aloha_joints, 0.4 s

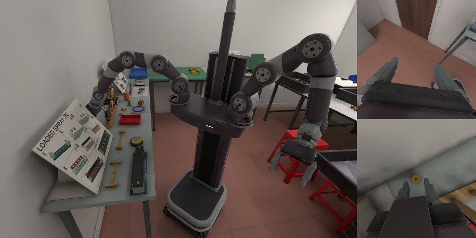R joints 52 45 27 70 -18 13 26, 395 -638 60, 20 -37 -91, -87 -49 0, 40. L joints 82 22 14 131 76 50 7, 261 434 182, 73 -13 -67, -29 -95 -14, 94. Torso joints 708. Base. Camera 844 345 650, -71 -48 -51, -58 81 4
[1.439, 0.378, 0.248, 2.284, 1.331, 0.874, 0.122, 1.00, 0.902, 0.789, 0.475, 1.228, -0.318, 0.228, 0.453, 0.43, 0.708, 0.000, 0.000, 0.000]

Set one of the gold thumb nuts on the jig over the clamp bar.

[1.439, 0.378, 0.248, 2.283, 1.331, 0.874, 0.122, 1.00, 0.905, 0.924, 0.440, 1.130, -0.282, 0.217, 0.410, 0.43, 0.708, 0.000, 0.000, 0.000]
